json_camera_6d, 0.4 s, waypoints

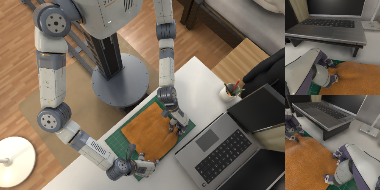R 36 304 1028, 19 -11 98, 91 40 -13, 34, tips 15 13 124, 15 80 125, 6 44 74, -10 41 66, -22 39 59. L 168 186 1069, -19 75 64, -94 -32 10, 8, tips 16 -28 123, 16 -60 124, 7 -43 67, -10 -40 60, -21 -40 54. Base. Camera 1092, 1 -31 -95
{"right": {"position": [0.036, 0.304, 1.028], "rotation": [0.371, -0.912, -0.177, 0.910, 0.395, -0.127], "gripper": 0.034, "thumb": [0.015, 0.013, 0.124], "index": [0.015, 0.080, 0.125], "middle": [0.006, 0.044, 0.074], "ring": [-0.010, 0.041, 0.066], "little": [-0.022, 0.039, 0.059]}, "left": {"position": [0.168, 0.186, 1.069], "rotation": [-0.281, 0.578, -0.766, -0.941, -0.325, 0.100], "gripper": 0.008, "thumb": [0.016, -0.028, 0.123], "index": [0.016, -0.060, 0.124], "middle": [0.007, -0.043, 0.067], "ring": [-0.010, -0.040, 0.060], "little": [-0.021, -0.040, 0.054]}, "base": [0.000, 0.000, 0.000]}

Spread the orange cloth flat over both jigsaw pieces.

{"right": {"position": [0.042, 0.309, 1.028], "rotation": [0.372, -0.911, -0.177, 0.909, 0.396, -0.128], "gripper": 0.033, "thumb": [0.014, 0.014, 0.124], "index": [0.015, 0.081, 0.125], "middle": [0.006, 0.044, 0.075], "ring": [-0.010, 0.041, 0.066], "little": [-0.021, 0.039, 0.060]}, "left": {"position": [0.174, 0.188, 1.069], "rotation": [-0.282, 0.579, -0.765, -0.940, -0.325, 0.101], "gripper": 0.010, "thumb": [0.015, -0.027, 0.124], "index": [0.015, -0.062, 0.125], "middle": [0.007, -0.043, 0.070], "ring": [-0.010, -0.041, 0.063], "little": [-0.021, -0.040, 0.056]}, "base": [0.000, 0.000, 0.000]}
